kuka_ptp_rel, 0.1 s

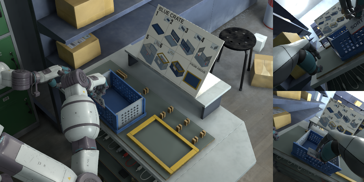R joints 55 32 -57 123 22 -81 57, 598 29 166, 5 15 -99, 97 23 9, 0, tips 23 51 152, 30 70 152, 6 69 153. L joints 7 49 -30 133 -28 -63 73, 532 253 91, 50 9 -86, -85 -14 -51, 27, tips 21 -34 153, 30 -82 154, 6 -82 155. Torso joints 522. Base. Camera 150 -1083 1361, 37 61 -70, 86 -52 0

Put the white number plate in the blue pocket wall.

R: PTP_REL {A1 -0.04, A2 0.03, A3 -0.04, A4 -0.18, A5 0.20, A6 0.66, A7 -0.36}
R: GRIP(0.4)
L: GRIP(28.1)
